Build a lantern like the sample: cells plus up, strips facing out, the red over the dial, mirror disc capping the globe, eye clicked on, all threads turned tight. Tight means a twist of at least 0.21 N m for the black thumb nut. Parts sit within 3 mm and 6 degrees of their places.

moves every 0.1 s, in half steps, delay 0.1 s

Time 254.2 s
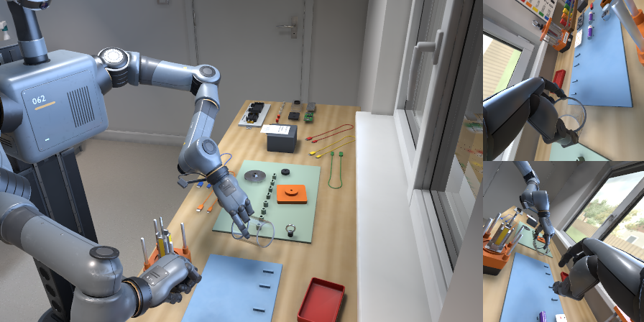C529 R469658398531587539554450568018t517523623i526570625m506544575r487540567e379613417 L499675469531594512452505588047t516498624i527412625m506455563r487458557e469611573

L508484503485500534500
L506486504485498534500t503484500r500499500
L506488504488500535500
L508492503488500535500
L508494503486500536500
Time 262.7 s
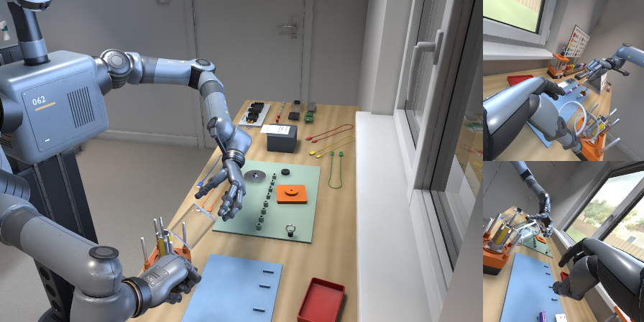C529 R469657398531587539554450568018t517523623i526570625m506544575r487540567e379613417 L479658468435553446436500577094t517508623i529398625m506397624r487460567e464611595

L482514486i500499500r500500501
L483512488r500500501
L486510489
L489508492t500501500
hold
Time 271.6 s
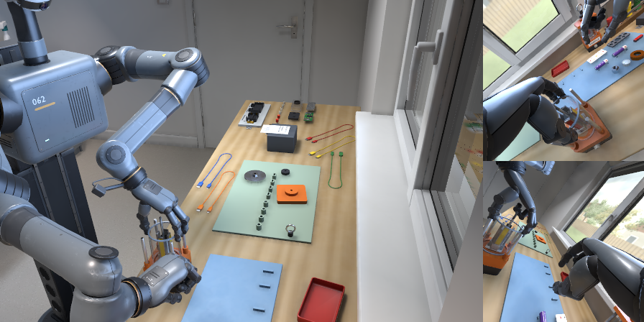C529 R469657398531587539554450568018t517523623i526570625m506544575r487540567e379613417 L449663447501600497403502523069t516494624i528409625m506409625r486457556e464587532

hold
hold
hold
hold
hold
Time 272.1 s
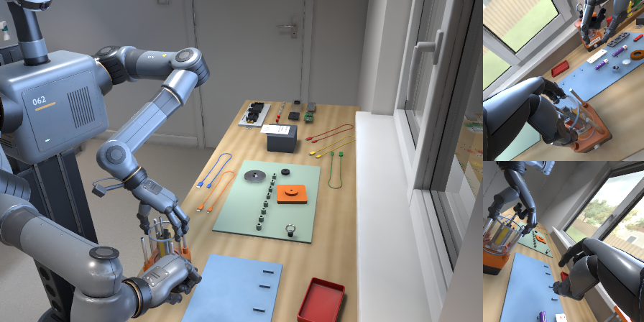C529 R469658398531587539554450568018t517523623i526570625m506544575r487540567e379613417 L449663447501600497403502523069t516494624i528409625m506409625r486457556e464587532

Lt502488500i500505500m500506500
L501500502t501496500i500502500m500502500
Lt500501500i500499500m500499500
L498500501t499501500i500499500m500499500
Lt499502500i500498500m500498500
Lt500502500i500498500m500497500
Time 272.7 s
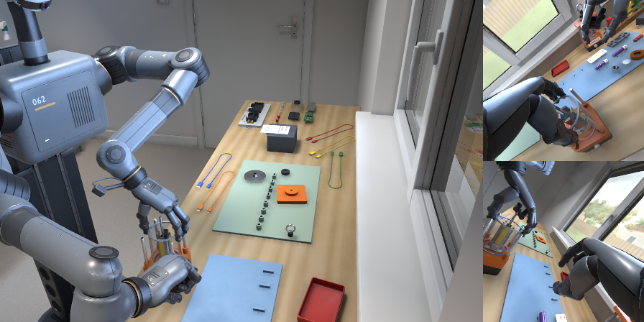C529 R469657398531587539554450568018t517523623i526570625m506544575r487540567e379613417 L449663447501600497403502523073t516497623i528407625m506407625r486457556e464587532

Lt500507500i501495500m500494500r500501502
Li500496500m500496500r500501505
Li500498500m500499500r500501505
Lr500501505
Lt501500500r500501505
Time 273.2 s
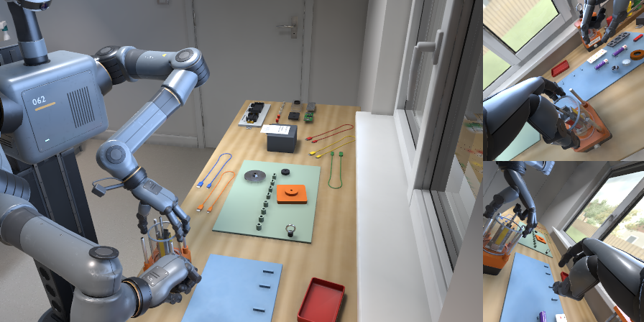C529 R469657398531587539554450568018t517523623i526570625m506544575r487540567e379613417 L449663447501600497403502523084t516503623i528403625m506403625r487458561e464587532

Lr500501504
Lr500501503
Lr500501502
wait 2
L500492500
L500482500
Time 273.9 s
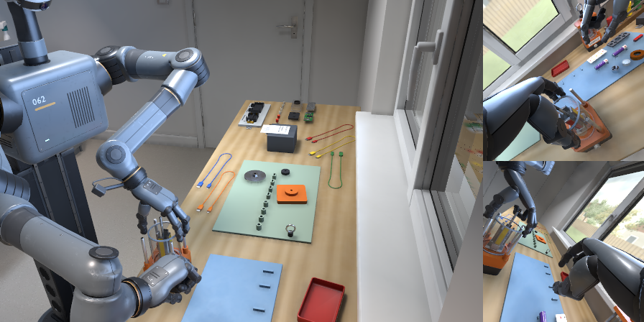C529 R469657398531587539554450568018t517523623i526570625m506544575r487540567e379613417 L449663447501600497403502523084t517503624i528403625m506403625r487460567e464587532

L500470500
L501464502
L502470504
L503480505
L503492505
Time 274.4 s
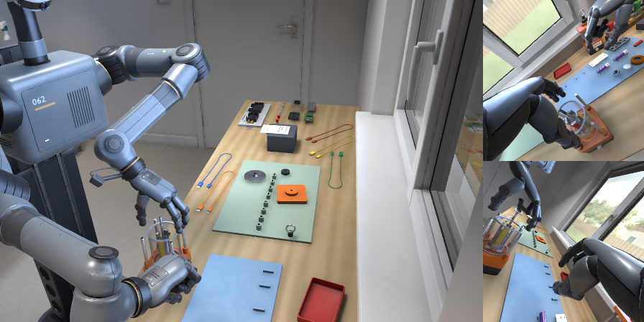C529 R469657398531587539554450568018t517523623i526570625m506544575r487540567e379613417 L449656447501600497403502523084t517503624i528403625m506403625r487460567e464584534

hold
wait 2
Lm500501500
Lt500502500i500497500m500514498
Lt500506500i501494500m500539483
Lt500508499i501493500m500546464
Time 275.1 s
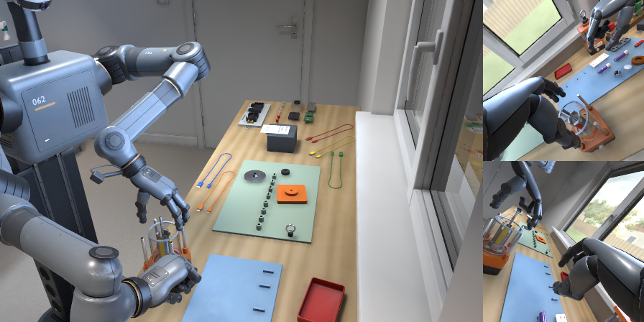C529 R469657398531587539554450568018t517523623i526570625m506544575r487540567e379613417 L450655448501600497403502523083t517504623i528403625m506406625r487460567e465583534

Lt500507498i500495499m500536454
hold
Lm500505485
Lm500501496
hold
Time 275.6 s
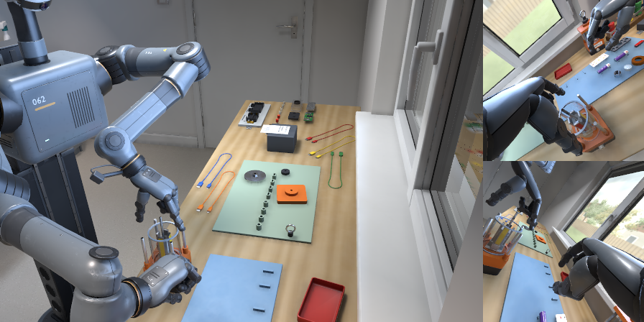C529 R469657398531587539554450568018t517523623i526570625m506544575r487540567e379613417 L450655448501600497403502523069t517512622i529397625m506456576r487460567e465583534

L501498502t500490502i500502500m500500499
L506498513t500485502i499507501
L514498529t500483497i499510500
L525500552t500487493i499508499e518488551
L536504574500502500500t501488486e522486574
L542508586t501488487i500505493e521486590
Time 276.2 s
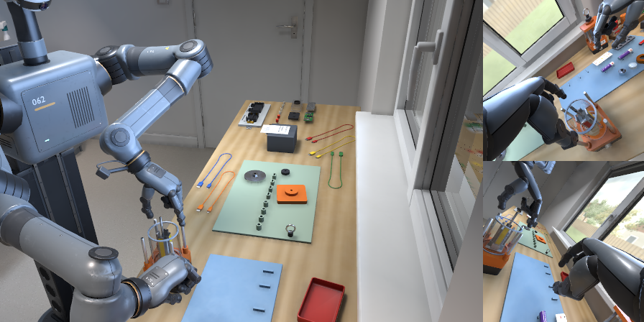C529 R469658398531587539554450567018t517523623i526570625m506544575r487540567e379613417 L453655454501600497403502523045t517494620i528409626m506456575r487460567e467582541

L545514594t500489491i499510486
L545514594503502501500t499489497i499511485
L545516594t499494499i499510490
L545518594502502499500t500496500i499510496e495496600
L545520594t500501499i500499500e487494602
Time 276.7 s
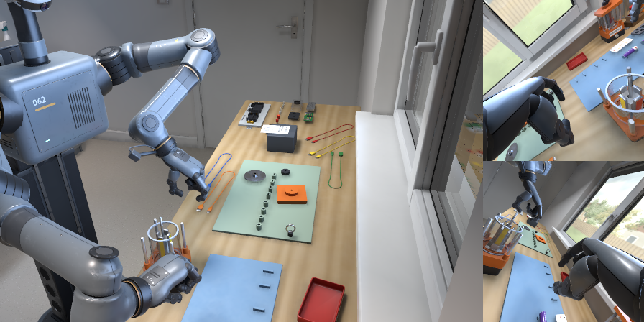C529 R469657398531587539554450568018t517523623i526570625m506544575r487540567e379614417 L465658478501600497403502525022t517478608i527423610m506456575r487460567e471581567

L543520593t501496499i500501499m500500498r500500499e479498599
L543522593501502502500t500499500i499504500m500501500r500499500e470500603
L545522592t500500501i500504499m500500501r500500501e462498596
L546524591500502500500t500501500i500504499m500501500r500500499
L546522591i500502500m500499500r500501500
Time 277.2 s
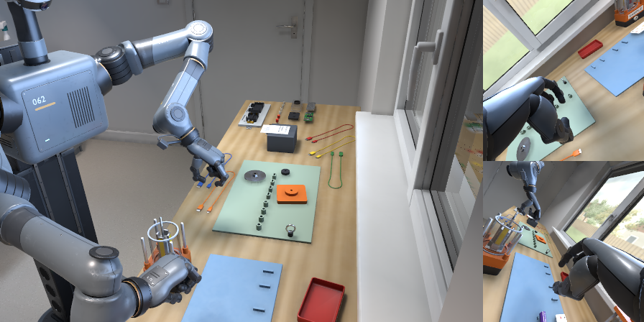C529 R469658398531587539554450568018t517523623i526570625m506544575r487540567e379613417 L477664503501600498404502527016t517476608i526430609m506457575r487459567e464580594

L545524592i500503499m500500499
L545526592502502499500t501496499i500505499m500500498r500500498
L545528592t500499500i500500501m500500501r500499500
L545528589i500498501m500500501
L546530591500502500500r500500502
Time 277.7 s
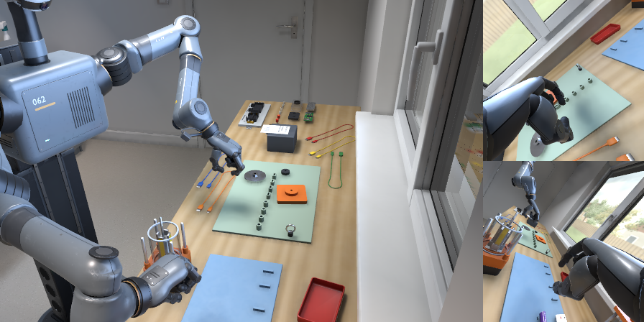C529 R469657398531587539554450568018t517523623i526570625m506544575r487540567e379613417 L490671528502600498404502529013t518474607i526434608m506456574r487460565e450579614

L545532592i500499500
L544534590
L543536588t500501500
L544538585500502500500
L541544580
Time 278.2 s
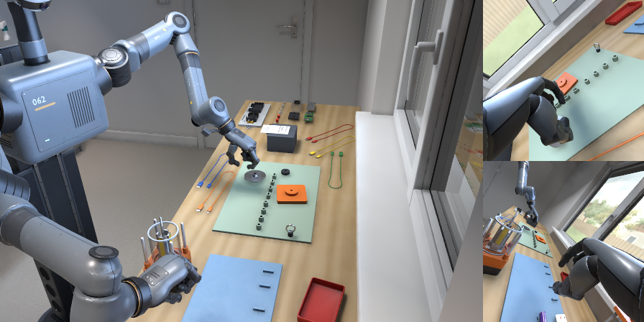C529 R469657398531587539554450568018t517523623i526570625m506544575r487540567e379613417 L502680552502600499405502530015t517475607i526432609m506456575r487460567e441577622

L534546570
L521540548
L510530524
L503518507
hold
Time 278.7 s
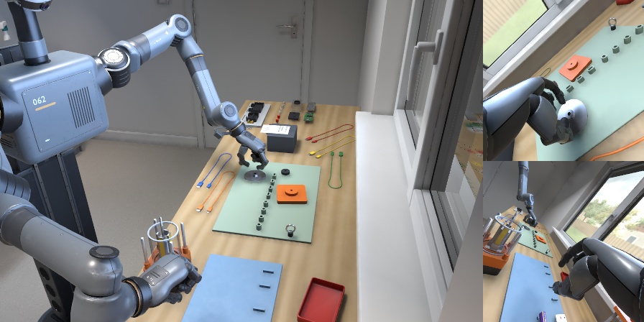C529 R469657398531587539554450568018t517523623i526570625m506544575r487540567e379613417 L509690568502600498405502531016t517476607i526432609m506456575r487460567e442580622

hold
L500498500
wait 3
L500500500
L500502500
L502504499
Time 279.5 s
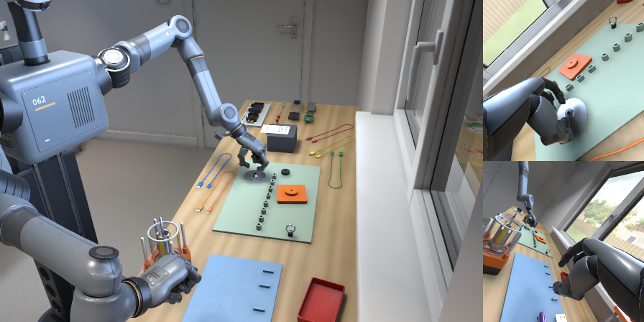C529 R469657398531587539554450568018t517523623i526570625m506544575r487540567e379613417 L510691568502600499405502531016t517476607i526432609m506456575r487460567e442580622

L504504500502502499500
L504504500
L503506501500500500500
L502506499
L504506500
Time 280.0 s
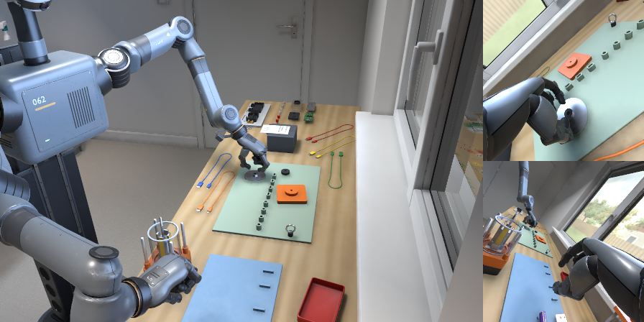C529 R469657398531587539554450568018t517523623i526570625m506544575r487540567e379613417 L510692568502600499405502531016t517476607i526432609m506456575r487460567e444581621

L504508500
L502510499e511500490
L500510500e508500494
L502508499e508504494
L499512503
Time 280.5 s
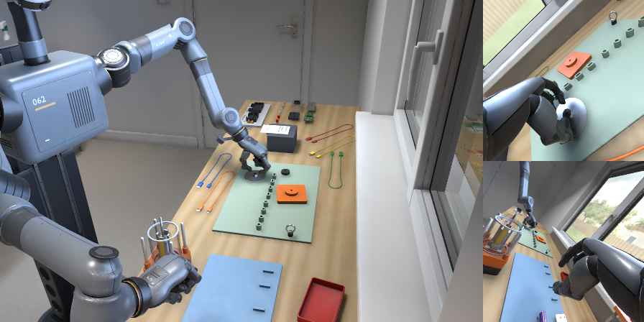C529 R469658398531587539554450568018t517523623i526570625m506544575r487540567e379613417 L511695567502600499405502531016t517476607i526432609m506456575r487460567e446581620

L500510500
L498512501
L500508500
L500506500
L500506500
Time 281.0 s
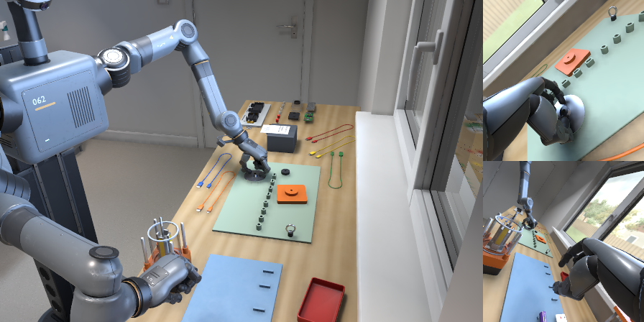C529 R469657398531587539554450568018t517523623i526570625m506544575r487540567e379613417 L511697568502600499405502531016t517476607i526432609m506456575r487460567e447583619

L500506500
L499506498
L500500500
Lt500500501
L500500500
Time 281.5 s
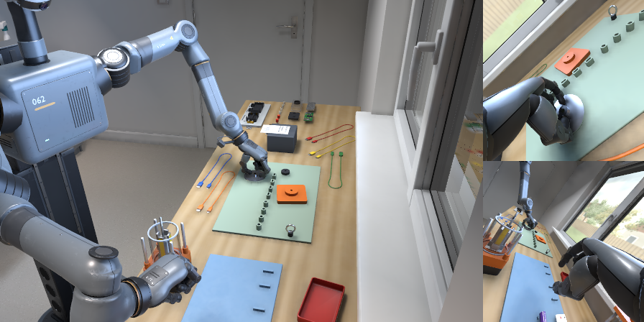C529 R469657398531587539554450568018t517523623i526570625m506544575r487540567e379613417 L511698568502600499405502531016t517476607i526432609m506456575r487460567e448583618

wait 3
Lt500498500i500502500
Lt500495500i500505500
hold
Li499505500
Li500505500
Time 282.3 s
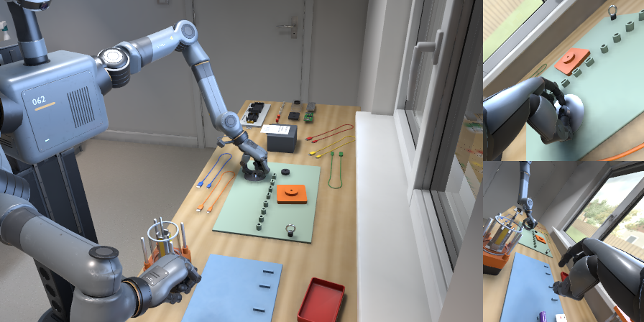C529 R469657398531587539554450568018t517523623i526570625m506544575r487540567e379613417 L511698568502600499405502531010t517472608i526436609m506456575r487460567e448583619

Lt500503500i499505500
Lt500501499i500501499r500500499
Lt501497498i500503497m500500498r500500497
Li500502498m500500497
Lr500500497
